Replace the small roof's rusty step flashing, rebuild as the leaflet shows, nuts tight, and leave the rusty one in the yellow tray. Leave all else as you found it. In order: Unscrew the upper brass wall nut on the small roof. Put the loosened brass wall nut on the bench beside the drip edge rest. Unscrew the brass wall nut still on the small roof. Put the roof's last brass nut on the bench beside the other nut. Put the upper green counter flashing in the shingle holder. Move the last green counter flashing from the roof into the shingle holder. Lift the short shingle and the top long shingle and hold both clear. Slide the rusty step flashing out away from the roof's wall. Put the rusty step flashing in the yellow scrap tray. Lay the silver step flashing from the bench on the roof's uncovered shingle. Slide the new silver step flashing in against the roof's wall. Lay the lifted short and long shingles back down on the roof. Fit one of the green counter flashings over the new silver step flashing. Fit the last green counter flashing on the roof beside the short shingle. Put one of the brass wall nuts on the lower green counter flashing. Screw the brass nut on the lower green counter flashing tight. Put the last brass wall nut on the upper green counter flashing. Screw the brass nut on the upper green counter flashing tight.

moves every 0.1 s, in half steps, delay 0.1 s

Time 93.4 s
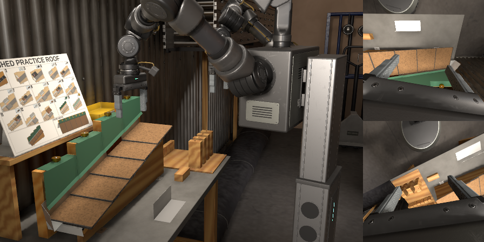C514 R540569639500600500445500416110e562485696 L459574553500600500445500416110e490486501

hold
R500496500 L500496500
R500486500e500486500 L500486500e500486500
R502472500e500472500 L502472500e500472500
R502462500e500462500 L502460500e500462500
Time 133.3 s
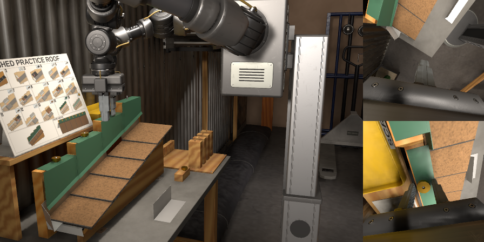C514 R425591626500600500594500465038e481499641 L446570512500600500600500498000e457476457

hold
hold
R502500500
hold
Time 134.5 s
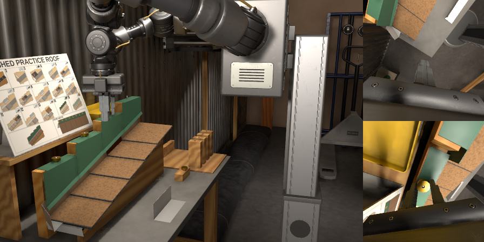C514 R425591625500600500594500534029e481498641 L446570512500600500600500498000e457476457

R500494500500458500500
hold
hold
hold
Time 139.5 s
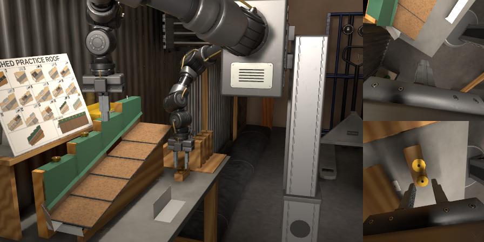C514 R500653642500600500594500465038e515544686 L446570512500600500600500498000e457476457

R521388493
R517380492
R509378491e483414508
R497378492500504498500e479406503
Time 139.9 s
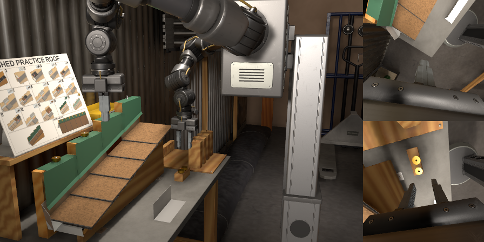C514 R503628640499600500594500465038e515529692 L446570512500600500600500498000e457476457

R483380492500506498500e482406497
R469380492500506498500e485402494 Le500500502
R457384492500506498500e488402488
R438398493500506498500e490412486
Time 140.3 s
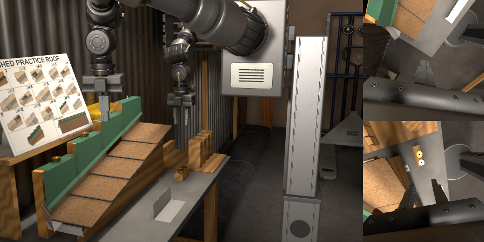C514 R499602639500600500592500461038e511509692 L446570512500600500600500498000e457476457

R418410494
R404428495
R392442493500498500500e470438453
R384456494500496500500e463446444
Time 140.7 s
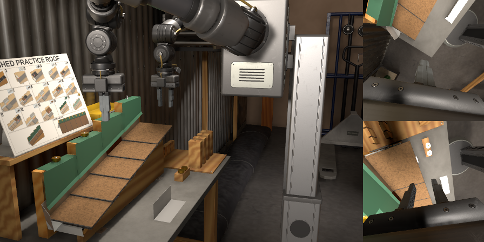C514 R480584638501600500591499460038e508493688 L446570512500600500600500498000e457476457

R379464495500494502500e460466440
R379472495500494502500
R381478497500494502500
R387496500500494500500
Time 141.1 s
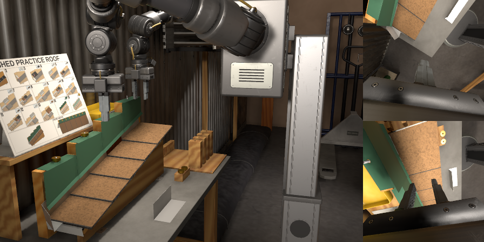C514 R454576637501600499593499463038e500484675 L446570512500600500600500498000e457476457

R400516504502496500500
R440544508502498502500
R480564511
R502558514
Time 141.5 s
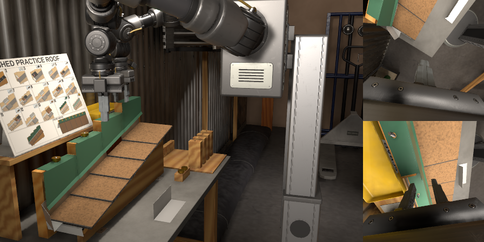C514 R437582637501600500594499466038e490489661 L445570511500600500600500498000e457476457

R506536513
R505518507
R502506500
hold
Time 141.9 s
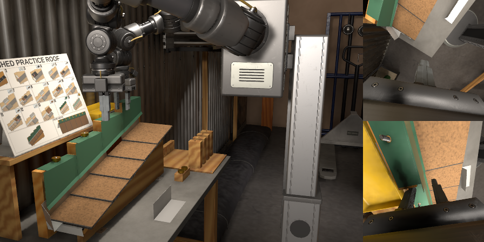C514 R438589640500600500594500466038e489495662 L446570512500600500600500498000e457476457

hold
R502500500500500500462
hold
hold
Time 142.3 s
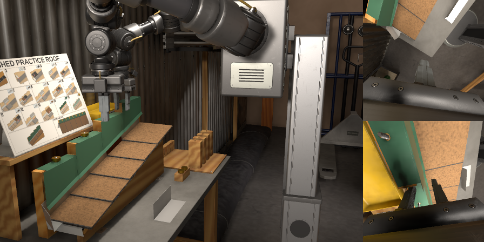C514 R438589639500600500594500466038e489495663 L446570512500600500600500498000e457476457

hold
hold
hold
R500498500
